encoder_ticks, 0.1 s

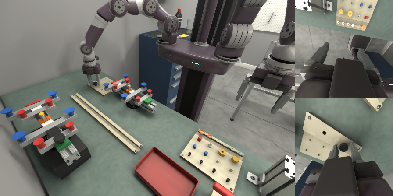R joints 30 55 23 63 0 38 -75, 485 -431 37, 0 0 -100, 71 -70 0, 39. L joints 35 5 27 112 0 36 -35, 320 370 219, 0 1 -100, 0 -100 -1, 94. Torso joints 741. Base. Camera 837 317 501, -61 -51 -61, -66 75 3
2386,2677,2310,2770,2048,2483,1194,39,2445,2100,2354,3322,2044,2459,1655,94,741,0,0,2048

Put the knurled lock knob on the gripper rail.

2385,2679,2309,2768,2048,2485,1195,0,2444,2100,2354,3322,2043,2460,1655,94,741,0,0,2048
